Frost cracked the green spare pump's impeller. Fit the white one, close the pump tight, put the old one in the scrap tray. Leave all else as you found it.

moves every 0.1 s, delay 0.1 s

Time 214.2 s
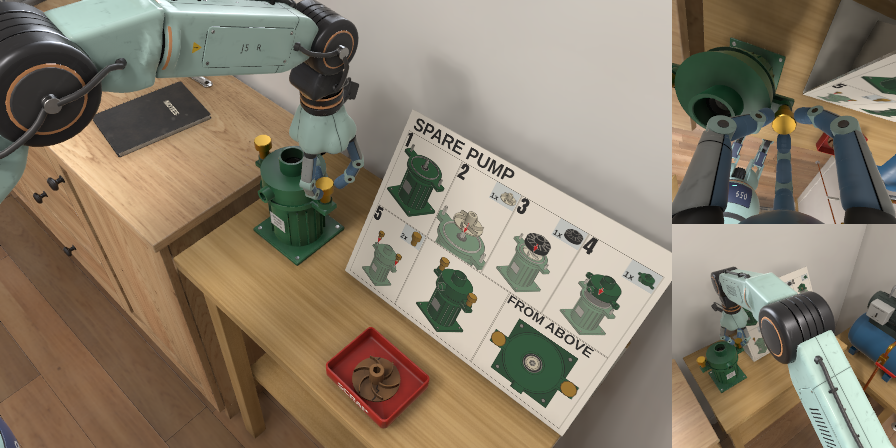C549 R495668417500600500554500416027t500479647i519511647m481511647e430582365

Rt500512494i485492492m516491491
Rt500514493i483490490m518489489
R500500500500508500500m518490490
R500499500500522500500t500513494
R501499500500532500500i483492491
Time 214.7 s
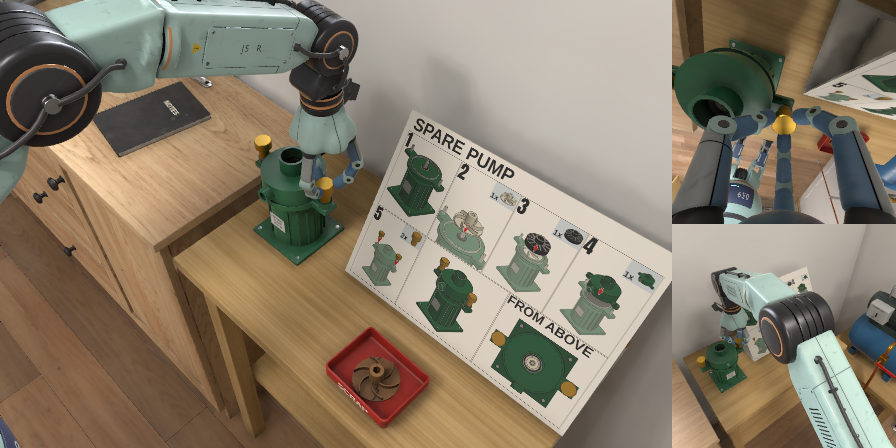C549 R495668417500600500550500413024t500481645i518509645m482511646e430582365

R501499500500535500500t500515493i479492489m517486489
R501499500500527500500t500517492i476493488m518482487
R500499500500513500500t500519491i473494486m519478485
Ri473496486m518476485
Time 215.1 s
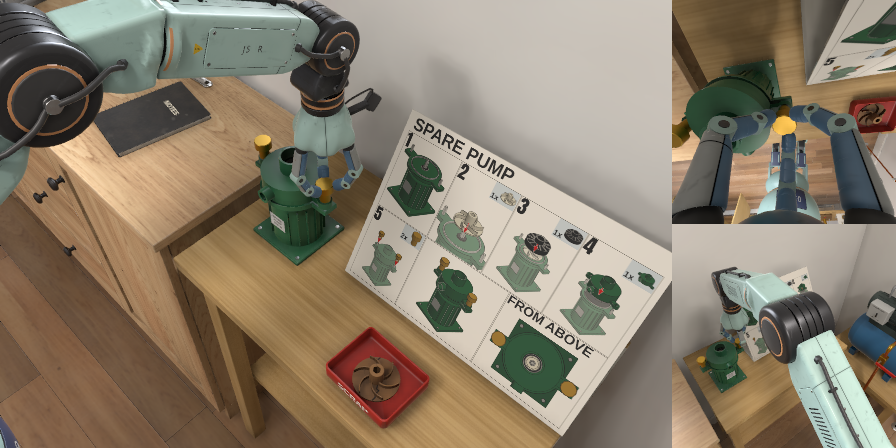C549 R495668417500600500507500400023t500481645i519504645m486516645e430582365

Rt500518490i472497486m517475485
Ri472498486m517474485
Ri472499486m516473484
hold
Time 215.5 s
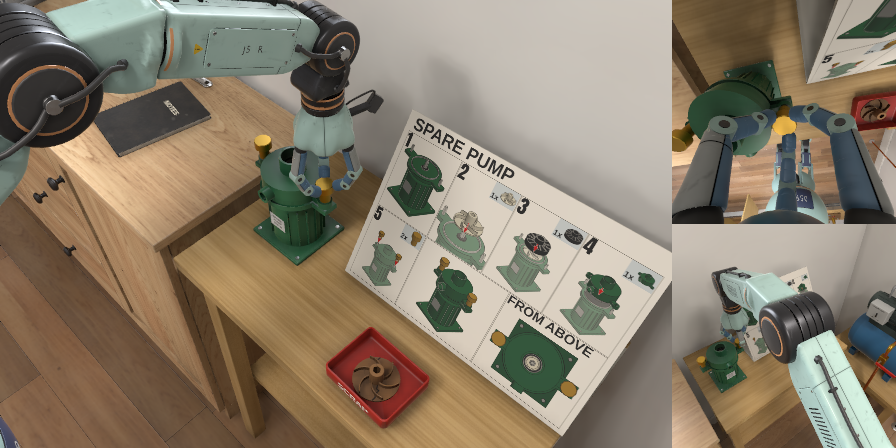C549 R495668417500600500505500400023t500481645i519504645m486516645e430582365

R500498500i471500486m516472484
hold
Ri471501486m515471484
hold
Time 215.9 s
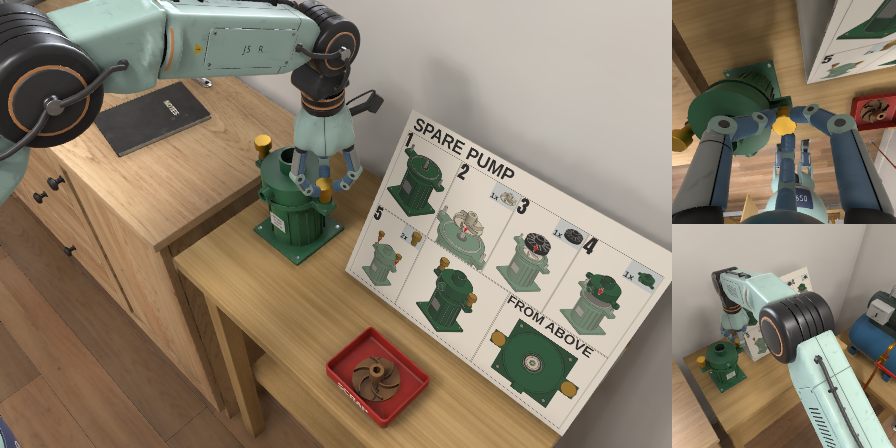C549 R495668417500600500505500400023t500481645i518505645m485515645e430583365

hold
R499498500t500510496i486498494m509484493
R499497500t500501500i501499500m501501500
Rt500498500i503500500m499502500
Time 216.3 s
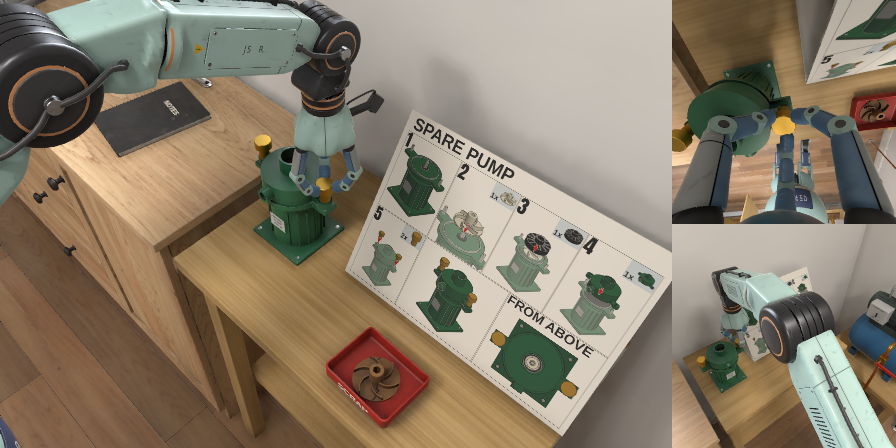C549 R495668417500600500506500400023t500481646i517507645m484514646e430582365

Rt500496500i503501500m497502500
Rt500497499i502501499
Ri502501500
Rt500498500i502502500m497499500
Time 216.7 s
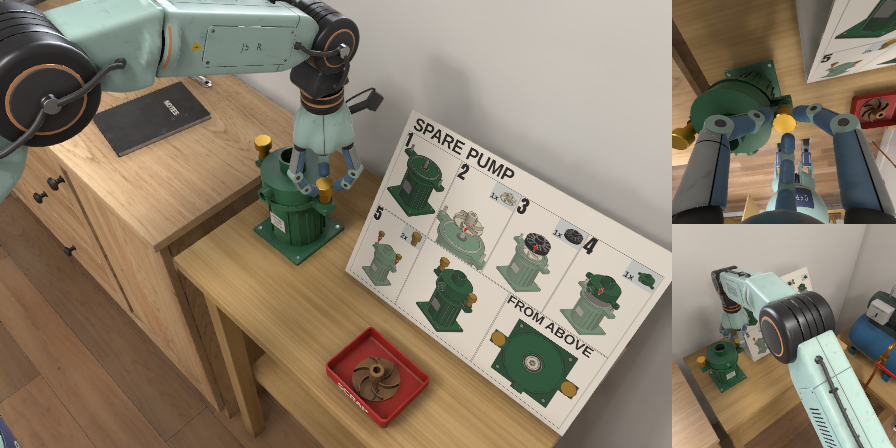C549 R495667417500600500505500400031t500477646i521508645m482516646e430582365

Rt500498501i502504501m497498500
R500501500t500498501i501504501m497498500
R500502500t500498501i501503501m497499500
Ri501502501
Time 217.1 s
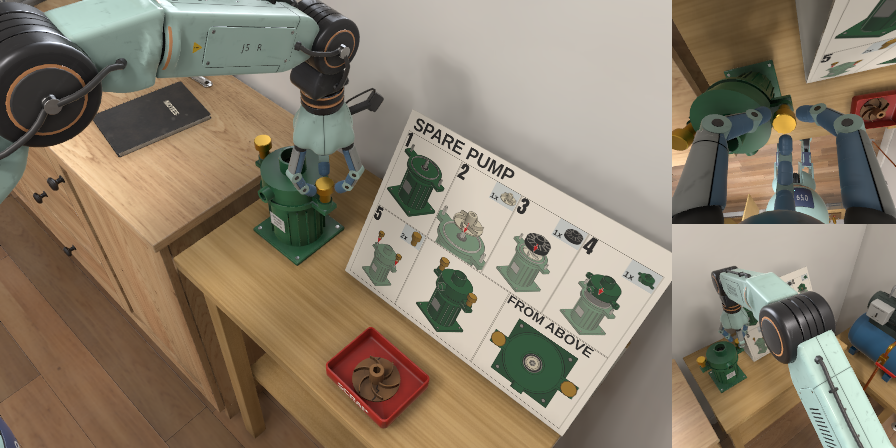C549 R495668417500600500505500400035t500474646i523512646m478514646e430582365

Rm499499500
hold
Ri500501500
R500497500
R500493500
R499485499500500499500t500488500i510506500m490506500
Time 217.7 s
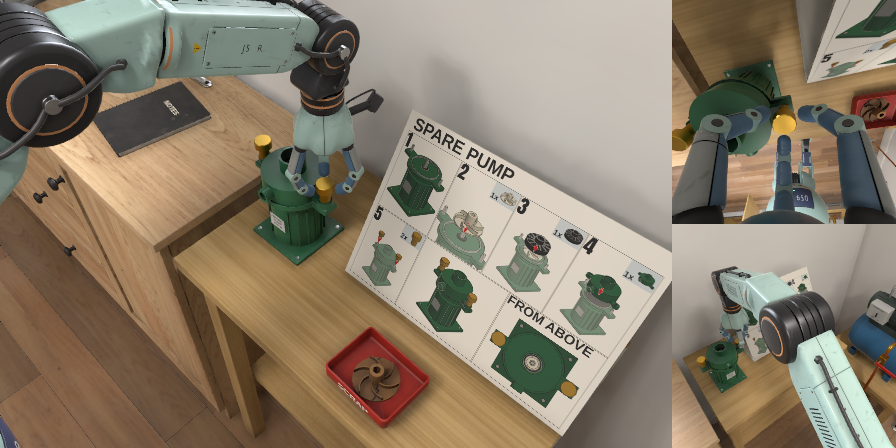C549 R495667417500600500505500400037t500473647i523513647m477514646e430582365

R498476498501499498500t500476500i520512500m479512500
R492468494503496495500
R484464487506492492500
R476464481508489488500
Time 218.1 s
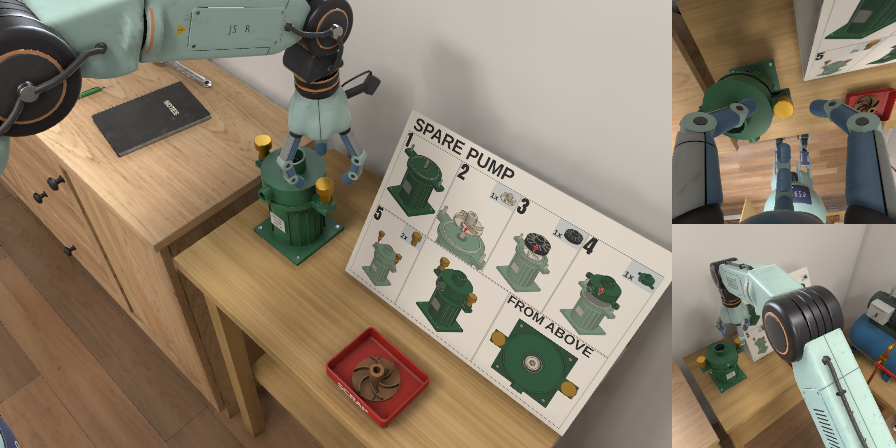C549 R494658416503600502507502400075t500453647i539523647m461523647e426575362

R470468475509487485500i502501500
R465472472510486484500
R464475471509487483500
R465477471508488483500
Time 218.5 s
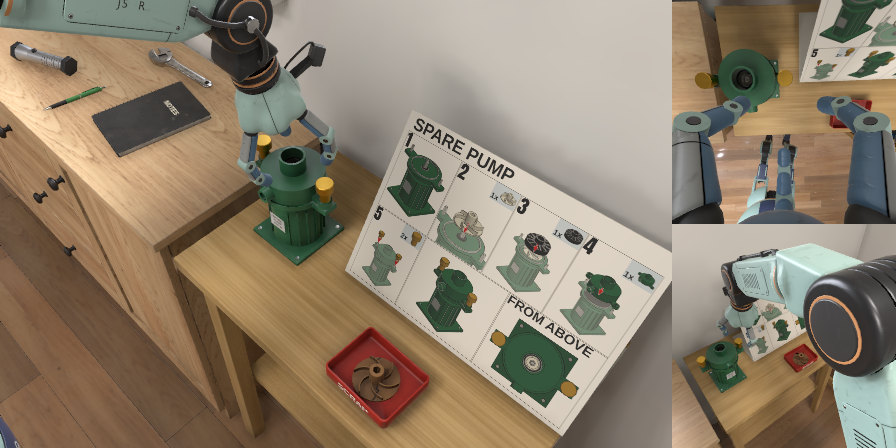C549 R482644407523596518527512405084t500450647i543525647m456525646e406552345

R466479473507488483500
R472483477505490486500
R481489485503494490500
R491495492501497495500
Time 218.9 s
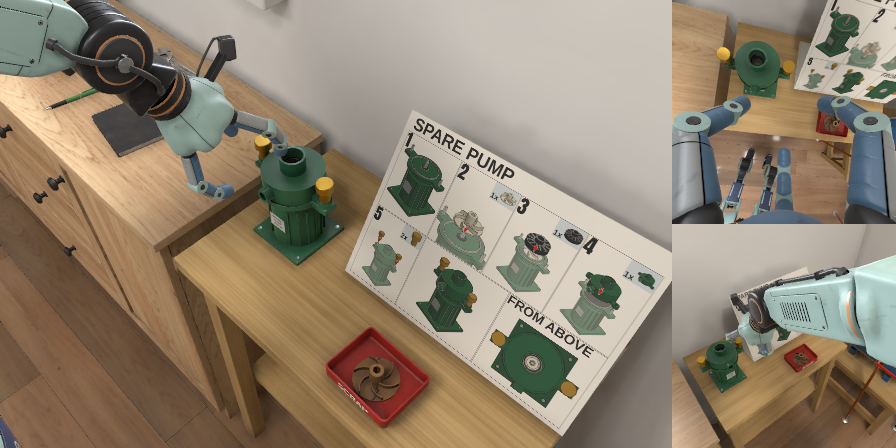C549 R468634396542584534546512412084t500450647i543525647m456525646e383541326

R496498497
R499500500500500500500
hold
hold
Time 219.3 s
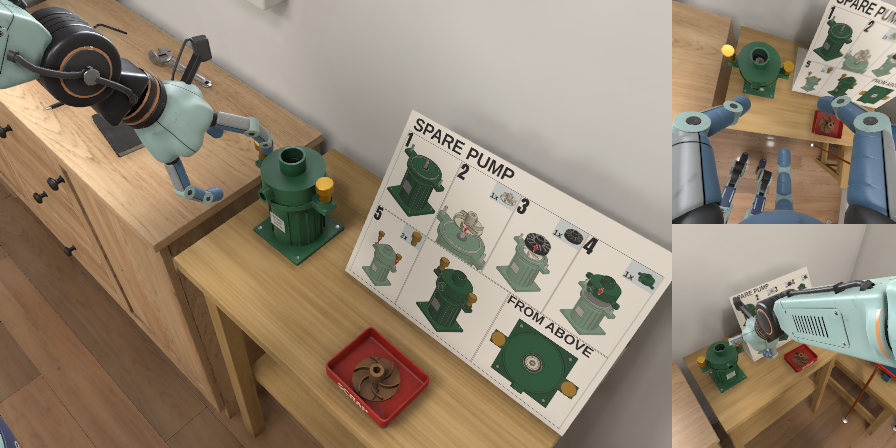C549 R466633394545582536549511414084t500450647i543525647m456525646e379540323

hold
hold
hold
hold
